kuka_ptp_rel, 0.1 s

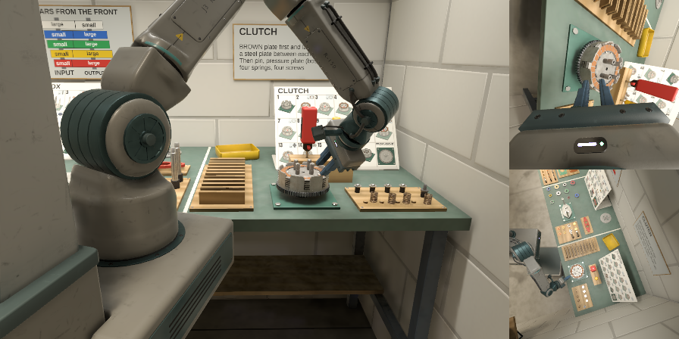R joints 18 42 -37 113 79 71 -56, 494 -244 895, 53 45 -72, 55 46 70, 18. Torso joints 500. Base. Camera -351 -319 1155, 91 27 -31, 29 -96 1

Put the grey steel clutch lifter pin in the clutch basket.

PTP_REL {A1 -0.70, A2 -1.08, A3 -1.90, A4 -0.28, A5 -2.26, A6 -1.06, A7 3.57}
GRIP(22.1)
